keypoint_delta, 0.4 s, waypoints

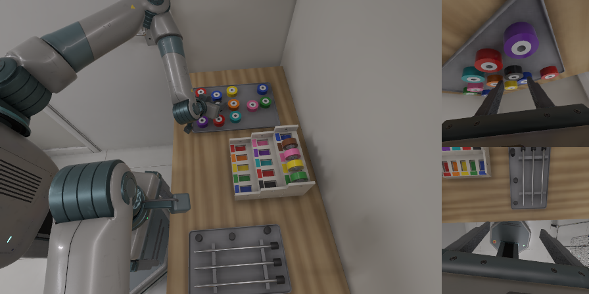R -151 495 71, 0 100 0, -11 0 -99, 128. L -43 709 605, 33 64 69, -90 0 44, 60. Base. Camera 1556, -3 88 48, 100 3 0

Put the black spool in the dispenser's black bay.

R500500500500500499500500499 L500527500501499500500499499 B500500500
